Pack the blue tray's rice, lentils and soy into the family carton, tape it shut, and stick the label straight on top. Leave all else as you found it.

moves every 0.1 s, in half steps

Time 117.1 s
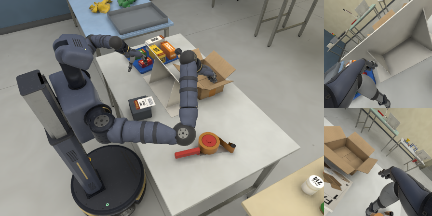C548 R544690456500600500585500553096t515488623i521606624m504606625r487607622l472604602e517682374 L457715524500600500415500447096t515512623i521394624m504394625r487393622l472396602e383695565

hold
R500496500 L500496500
R500488500e500488500 L500488500e500488500
R500476500e500474500 L500476500e500474500
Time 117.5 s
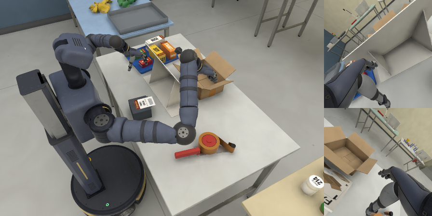C548 R544688457500600500585500553096t515488623i521606624m504606625r487607622l472604602e517681374 L457713524500600500415500447096t515512623i521394624m504394625r487393622l472396602e383694565

R498464500e500466500 L500464500e500466500
R498454498e500458502 L498454498e502460500
R500450500e500454502 L500450498e504454500
R500452500e500456502 L500452500e502456500
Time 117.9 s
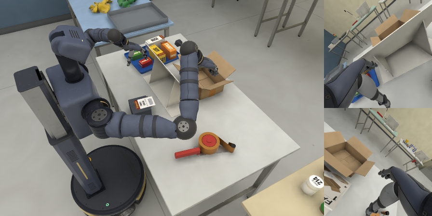C548 R544678456500600500585500553096t515488623i521606624m504606625r487607622l472604602e517672375 L457702524500600500415500447096t515512623i521394624m504394625r487393622l472396602e384685565

R500458500e500458500 L500458500e500458500
R500460500e500458500 L500460500e498458500
R500456500e500456500 L500456500e500456500
R500456500e500456500 L500454500e500456500
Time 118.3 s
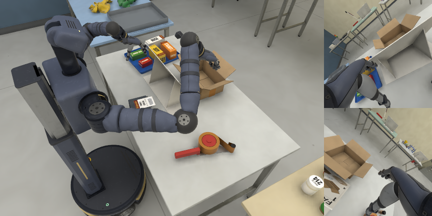C548 R544668456500600500585500553096t515488623i521606624m504606625r487607622l472604602e517663375 L457693524500600500415500447096t515512623i521394624m504394625r487393622l472396602e384676565

R500454500e500454500 L500454500e500454500
R500456500e500456500 L500456500e498456500
R500456500e500456500 L500456500e498456500
R498456500e500456500 L500456500e498456500
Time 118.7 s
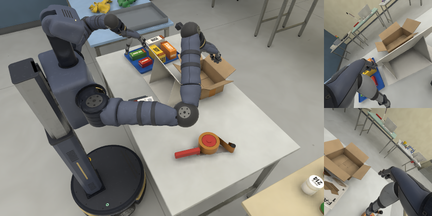C548 R544658457500600500585500553096t515488623i521606624m504606625r487607622l472604602e517653375 L457683524500600500415500447096t515512623i521394624m504394625r487393622l472396602e384666565

R498456500e500456500 L500456500e498456500
R500456500e500456498 L498456500e500456500
R500458500e500458498 L498460500e500460500
R500464498e500464498 L500466500e498464500
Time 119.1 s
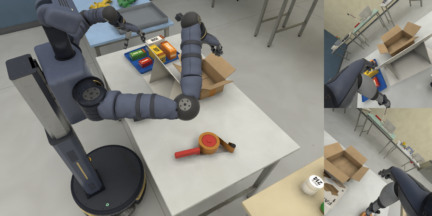C548 R544649457500600500585500553096t515488623i521606624m504606625r487607622l472604602e517643375 L457674524500600500415500447096t515512623i521394624m504394625r487393622l472396602e383656565

R500474498e500470496 L500474500e496466500
R500486500e500482496 L500486500e496480500
hold
hold
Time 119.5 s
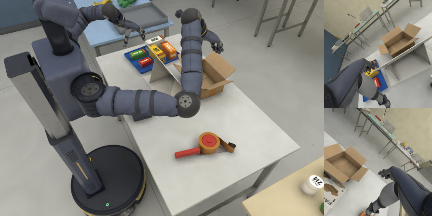C548 R544646456500600500585500553096t515488623i521606624m504606625r487607622l472604602e517639374 L457671524500600500415500447096t515512623i521394624m504394625r487393622l472396602e383652565

hold
hold
hold
B503500496
R500500500 B511500484
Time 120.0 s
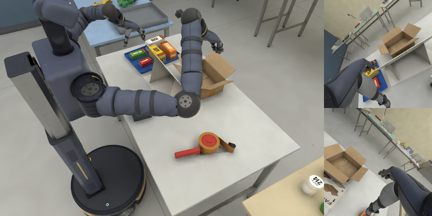C548 R544646456500600500585500552096t515488623i521606624m504606625r487607622l472604602e517639374 L457671524500600500415500448096t515512623i521394624m504394625r487393622l472396602e384652565

B523499467
R510504500 L510502500 B533499452
R514506498 B541498442
R508504496 B546497435
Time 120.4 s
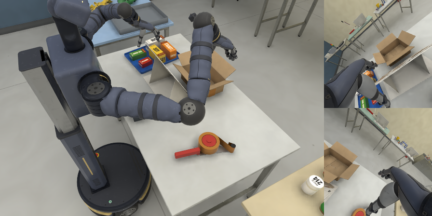C548 R558646442500600500591500540096t515488623i521606624m504606625r487607622l472604602e520639364 L482671520500600500409500459096t515512623i521394624m504394625r487393622l472396602e414652571

B547497434
B544497439
B538498447
B529499459
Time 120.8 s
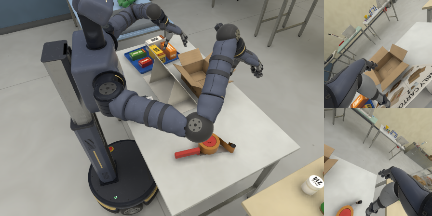C548 R576647418500600500597500522096t515488623i521606624m504606625r487607622l472604602e523639349 L516671510499600500403499478096t515512623i521394624m504394625r487393622l472396602e459652572

B519499474
R492496504
L490496502
R492494504
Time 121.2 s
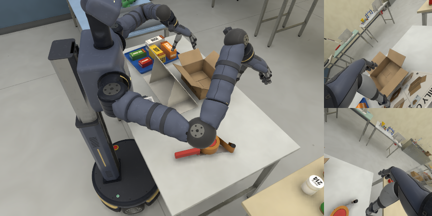C548 R580647412500600500598500518096t515488623i521606624m504606625r487607622l472604602e524639345 L523671506499600500402499482096t515512623i521394624m504394625r487393622l472396602e470652572

hold
R504502500
hold
hold
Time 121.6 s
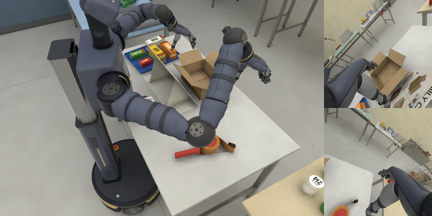C548 R580646412500600500598500518096t515488623i521606624m504606625r487607622l472604602e524639345 L523671506500600500402500482096t515512623i521394624m504394625r487393622l472396602e469652572

hold
hold
hold
L499510526500498502500t500495501i500504501m500505500r500505500l500503502
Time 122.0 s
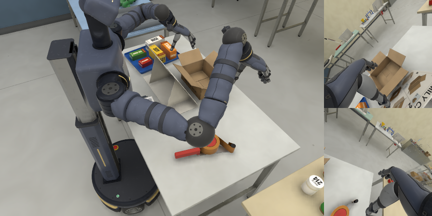C548 R579646412500600500598500518096t515488623i521606624m504606625r487607622l472604602e524639345 L523671506500600500402500482096t515512623i521394624m504394625r487393622l472396602e469652572

L493520556t500489501i500512501m500512500r500512500l500509505
L486528590500496502500t500488501i500513501m500512500r500512500
L480532612500494502500t500489500i500510500m500511500r500511500l501509504
L478534620500492502500t500490501i500503500m500502500r500506500
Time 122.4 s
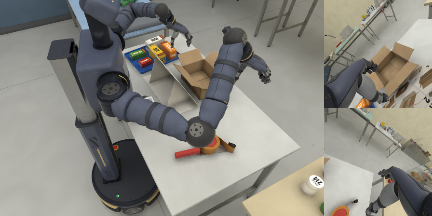C548 R579646412500600500598500518096t515488623i521606624m504606625r487607622l472604602e524639345 L520677524498600500402498479076t515499624i521408626m504407625r488407622l472405607e448652579

L481534622502492502500t500498500i500502500m500503500r500502500l500501501
L483534622502492502500t500492500i500504500m500503500r500501500l500501500
L481534622502492500500t500483499i500509500m500506500
L481536622502492500500t500498500i500502500m500501500
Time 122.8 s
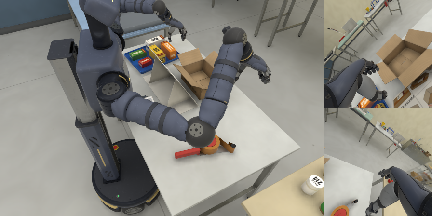C548 R579646412500600500598500518096t515488623i521606624m504606625r487607622l472604602e524639345 L516685551496600501404497473060t515488625i521414626m504411625r488410622l473411609e421643580

L481536622500490500500t500508500i500497500
L481536622500490498500l499497499e450476487
L481538622502490498500
L480542620502490498500
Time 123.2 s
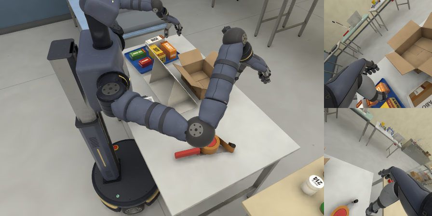C548 R579646412500600500598500518096t515488623i521606624m504606625r487607622l472604602e524639345 L512693579497600501406497467069t515495625i521411626m504411625r488410622l473411609e410638577

L478548618502490498500
L480554614502488498500
L482560610500486496500
L486574600498486496500
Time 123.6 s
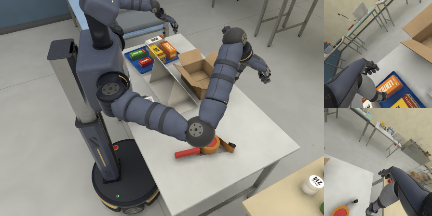C548 R579646412500600500598500518096t515488623i521606624m504606625r487607622l472604602e524639345 L507705604498600501409499458070t515496625i521411626m504411625r488410622l473411609e410637577

L490582582498486496500
L495574548500490498500
L498558518
L502532500
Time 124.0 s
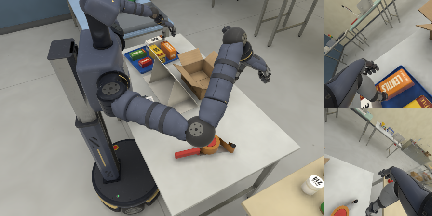C548 R579646412500600500598500518096t515488623i521606624m504606625r487607622l472604602e524639345 L506720616500600500412499452070t515496625i521411626m504411625r488410622l473411609e416641578

L500510496
hold
L500500500
hold
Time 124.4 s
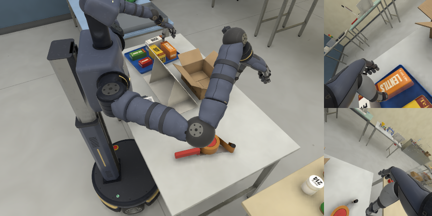C548 R579646412500600500598500518096t515488623i521606624m504606625r487607622l472604602e524639345 L506722616500600500412500452070t515496625i521411626m504411625r488410622l473411609e416642579

L500504500r500501500
L500526498500498500500t500496500i500502500m500501500
L498550498t500501500i500499500m500501500
L498564498t500496500i500502500m500502500
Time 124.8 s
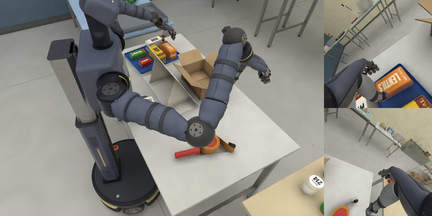C548 R579646412500600500598500518096t515488623i521606624m504606625r487607622l472604602e524639345 L506727616500600500413500452068t515494625i521412626m504411625r488411622l473411609e418643579

L498568500t500501500i500499500m500499500
L500562500m500499500
L498548500i500499500m500499500
L498526500
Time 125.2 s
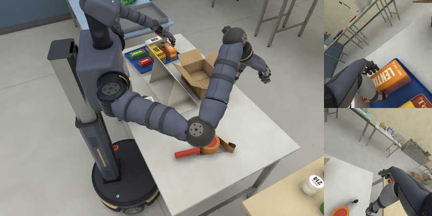C548 R579646412500600500598500518096t515488623i521606624m504606625r487607622l472604602e524639345 L505741616500600500413499451069t515495625i521411626m504411625r488411622l473410609e422648580

hold
hold
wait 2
Lt500497500i500503500m500504500r500504500l499503500
Li500504500m500505500r500505500l499504500
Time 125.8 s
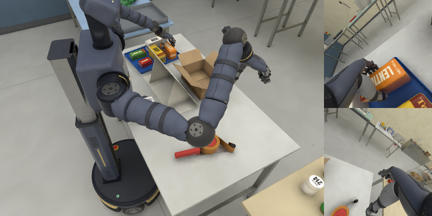C548 R579646412500600500598500518096t515488623i521606624m504606625r487607622l472604602e524639345 L505742616500600500413500451068t515494625i521412626m504412625r488412622l473412609e423649580

Lt500497500i500504500m500505500r500505500l499502500
Lt500502500i500504500m500505500r500505500l499499499
Lt500502500i500504500m500505500r500505500l499497498
Li500504500m500505500r500505500l499497498
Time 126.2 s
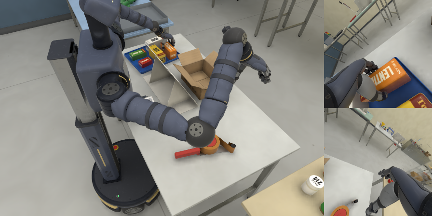C548 R579646412500600500598500518096t515488623i521606624m504606625r487607622l472604602e524639345 L505741616500600500413500451061t515494625i521417626m504419625r488419622l473418611e423649580

Li500505500m500505500r500505500l499492498
Li500505500m500505500r500505500
Lt500501500i500505500m500505500r500505500
Li500506500m500499500r499500500
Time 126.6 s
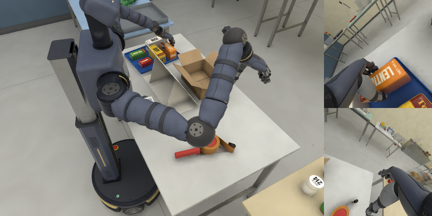C548 R579646412500600500598500518096t515488623i521606624m504606625r487607622l472604602e524639345 L505741616500600500413500451057t515495625i521423626m504424626r488424622l472410609e423649580

Li500506500m500498500r500499500
Lt500495500i500503499m500502499r500501500
Lt501480499i500510498m500508499r500503499
Lt502467496i500517496m500511498r500504499l500501500
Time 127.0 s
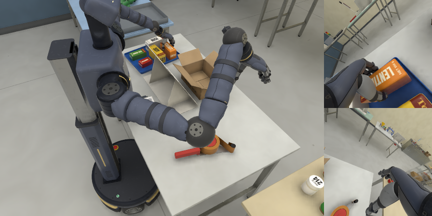C548 R579646412500600500598500518096t515488623i521606624m504606625r487607622l472604602e524639345 L505742616500600500413500451054t515494625i521425625m504425625r487424622l472410609e423649580

L500496500t502464494i499520495m500510497r500505499
L500472500t502463493i499521495m500512497l500502500
L500442500i499522495l500502501
L502408500l500503501
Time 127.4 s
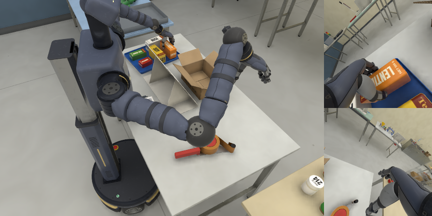C548 R580646413500600500598500518096t515488623i521606624m504606625r487607622l472604602e524639346 L505736616499600500413499451052t516492625i520425626m504425625r487425621l472412609e421646579

L504386494498500498500l500502500
L514378482492504492500l501500500
L527382463486510488500
L539398441482520486500t501463493l500501500e482496496
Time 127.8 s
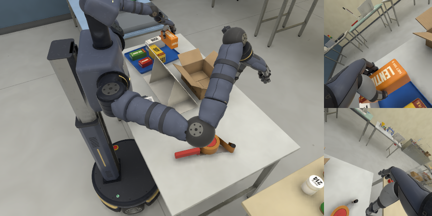C548 R579646412500600500598500518096t515488623i521606624m504606625r487607622l472604602e524639346 L508712612504600495411501454052t516492625i520425626m504426625r487426621l473412610e414639578

L548414423482530484500i500522494l500499500
L554430407482538482500
L556442399484542482500t500463492l500499500
L558450395486546482500
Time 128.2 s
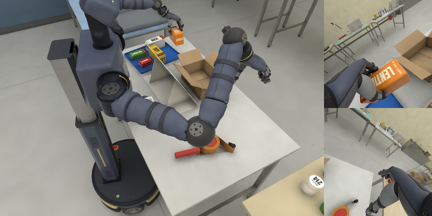C548 R579646412500600500598500518096t515488623i521606624m504606625r487607622l472604602e524639346 L520697592513597480403508479052t516492625i521426626m504426625r487426621l472412609e414641578

L558458393488548482500
L560466389490548482500
L560472389494550482500
L562478387496550482500
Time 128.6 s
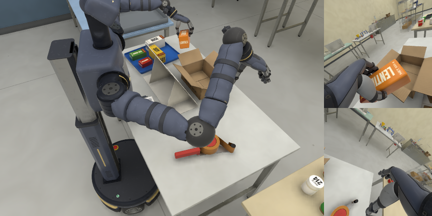C548 R579646412500600500598500518096t515488623i521606624m504606625r487607622l472604602e524639346 L533689568515593468403521515052t515493624i521426626m504426625r487425621l472412610e425646580

L562486387500550484500
L562492385504550484500e590532496
L562496385506550484500e596526490
L564504387512550486500
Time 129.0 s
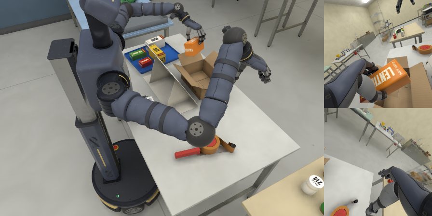C548 R579646412500600500598500518096t515488623i521606624m504606625r487607622l472604602e524639345 L547688543513592464420531551052t514493624i521426626m504426625r487425621l472412610e444653579

L564514389520550490500
L562528397530550495500
L556538411536546499500
L545542435538534503500e603494448
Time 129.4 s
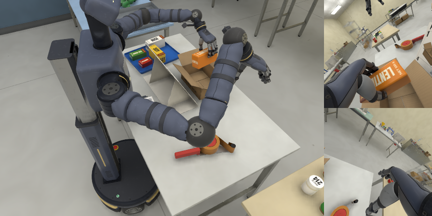C548 R580646412500600500598500518096t515488623i521606624m504606625r487607622l472604602e524639346 L560695521506598481446519582052t515493624i521426626m504426625r487425621l472412610e471658570

L533544457538524507500e581486452
L518546480526514505500e549498467
L506544492512506504500e518510484
L500526500e506508494
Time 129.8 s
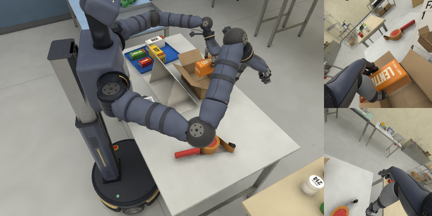C548 R580646412500600500598500518096t515488623i521606624m504606625r487607622l472604602e524639345 L565706516500600500457500590052t515493624i521426626m504426625r487425621l472412610e483658562

L498504498502500500500
hold
hold
hold
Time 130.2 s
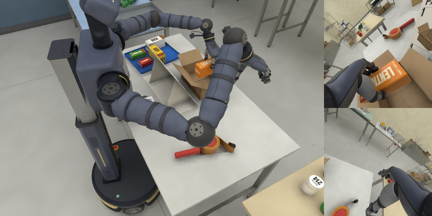C548 R579646412500600500598500518096t515488623i521606624m504606625r487607622l472604602e524639345 L565707516500600501457499590052t515493624i521426626m504426625r487425621l472412610e483658562

hold
hold
L498494500
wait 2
Lt502463493i500521494m501512496l500499500
hold
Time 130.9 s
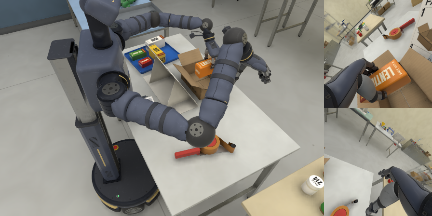C548 R579646412500600500598500518096t515488623i521606624m504606625r487607622l472604602e524639345 L565707516500600501457499590052t515493624i521426626m504426625r487425621l472412610e483658562

L502506498
L506526496498502504500
L510550494496502506500
L510570494498502506500
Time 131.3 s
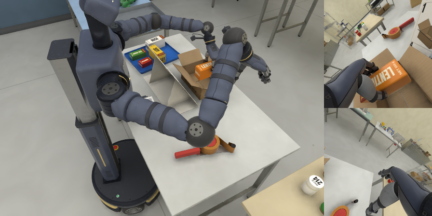C548 R579646412500600500598500518096t515488623i521606624m504606625r487607622l472604602e524639345 L566714515497600499458500591052t515493624i521426626m504426625r487425621l472412610e485661560

L506582496498500504500
L502584498e508534482
L498574500500500500500e506528484
L498558500e504526486
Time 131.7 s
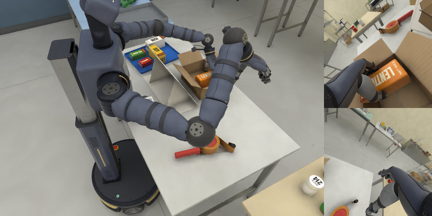C548 R580646412500600500598500518096t515488623i521606624m504606625r487607622l472604602e524639345 L567732515495600498458500591052t515493624i521426626m504426625r487425621l472412610e487669555

L500546500e502520488
L500534500
L500518500
L498504498
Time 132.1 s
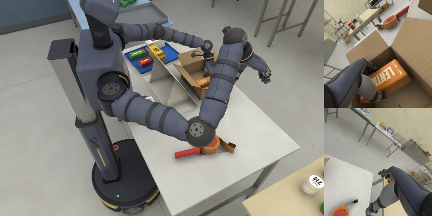C548 R580646412500600500598500518096t515488623i521606624m504606625r487607622l472604602e524639345 L567741515495600498458500591052t515493624i521426626m504426625r487426621l472412610e487673553

hold
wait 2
L500500500t501480498i499510498m500506498r500502500
Lt500499500i500500501m500501500r500500501l500499500
Lt500501500i500498500m500498500r500498500
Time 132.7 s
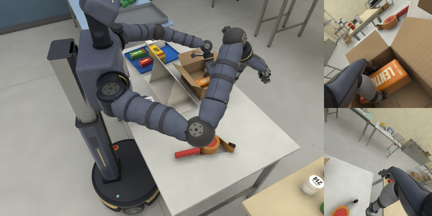C548 R579646412500600500598500518096t515488623i521606624m504606625r487607622l472604602e524639345 L567741515496600498458500591055t515495624i521425626m504425625r487425622l472412610e487673553

Lt500502500i500497500m500497500r500497500l500497499
Lt500503500i500497499m500496500r500496499l500496499
Lt500505500i500490500m500489500r500490500l500493498
L500500498t500501500i500491500m500488500l500496498
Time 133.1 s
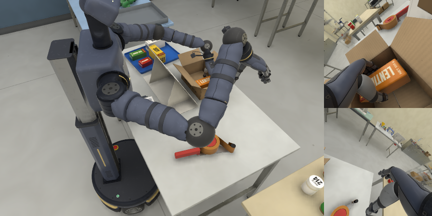C548 R579646412500600500598500518096t515488623i521606624m504606625r487607622l472604602e524639345 L567741515496600498458500591066t515499624i521417626m504419625r487417621l472407608e487673553

Lt500496500m500488500l500499499
L500486498t500494500m500492499l500502501
L500460498t500495500
L498432500m500499500l500505502
